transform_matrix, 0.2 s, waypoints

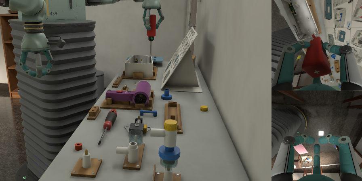R 404 -280 150, 0 0 -100, 16 -99 0, 13, tips 0 -15 133, 13 7 132, -13 8 133. L 316 388 276, 0 1 -100, 63 78 1, 41, tips 0 27 145, 26 -14 146, -26 -14 146. Base. Camera 1286 -687 396, -67 67 -31, 70 71 1
right matrix: 0.988 0.155 0.001 0.404 0.155 -0.988 -0.001 -0.280 0.001 0.001 -1.000 0.150; gripper: 0.013; thumb: 0.000 -0.015 0.133; index: 0.013 0.007 0.132; middle: -0.013 0.008 0.133
left matrix: -0.779 0.627 -0.002 0.316 0.627 0.779 0.011 0.388 0.008 0.008 -1.000 0.276; gripper: 0.041; thumb: 0.000 0.027 0.145; index: 0.026 -0.014 0.146; middle: -0.026 -0.014 0.146
base: 0.000 0.000 0.000

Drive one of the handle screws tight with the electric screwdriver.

right matrix: 0.988 0.155 0.000 0.404 0.155 -0.988 0.000 -0.280 0.000 0.000 -1.000 0.150; thumb: 0.000 -0.014 0.132; index: 0.012 0.007 0.132
left matrix: -0.645 0.764 0.006 0.345 0.764 0.645 0.005 0.318 0.000 0.008 -1.000 0.275; gripper: 0.026; thumb: 0.000 0.009 0.137; index: -0.004 -0.002 0.130; middle: 0.004 -0.002 0.130
